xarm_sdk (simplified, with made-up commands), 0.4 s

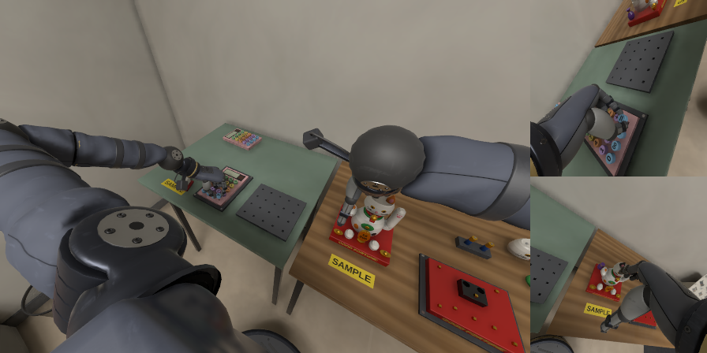R 433 85 270, 0 0 -100, 100 0 0, 96, tips 15 -12 123, 21 106 124, 4 106 125, -13 107 122, -28 104 102. L 340 501 58, 3 0 -100, -89 45 -2, 5, tips 16 -31 124, 16 -59 126, 7 -44 63, -10 -43 56, -22 -42 51. Base. Camera 111 55 600, 53 49 -69, 67 -74 0
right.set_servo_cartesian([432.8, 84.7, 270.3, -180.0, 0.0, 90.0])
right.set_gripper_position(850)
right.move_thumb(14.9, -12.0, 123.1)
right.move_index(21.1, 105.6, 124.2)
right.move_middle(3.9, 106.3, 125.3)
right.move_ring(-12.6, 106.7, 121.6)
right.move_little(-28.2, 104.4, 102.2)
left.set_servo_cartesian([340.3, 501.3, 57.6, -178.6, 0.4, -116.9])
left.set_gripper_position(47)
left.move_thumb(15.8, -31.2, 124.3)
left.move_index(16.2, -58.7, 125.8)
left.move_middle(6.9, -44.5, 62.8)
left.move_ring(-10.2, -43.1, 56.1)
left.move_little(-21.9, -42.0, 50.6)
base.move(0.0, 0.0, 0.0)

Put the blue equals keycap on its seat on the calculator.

right.set_servo_cartesian([432.8, 84.8, 270.4, -180.0, 0.0, 90.0])
left.set_servo_cartesian([339.0, 508.0, 44.0, -178.4, 0.3, -123.8])
left.set_gripper_position(0)
left.move_thumb(18.0, -47.1, 119.4)
left.move_index(18.7, -43.8, 120.7)
left.move_middle(6.9, -44.6, 62.8)
left.move_ring(-10.5, -42.6, 56.0)
left.move_little(-21.5, -42.0, 50.5)
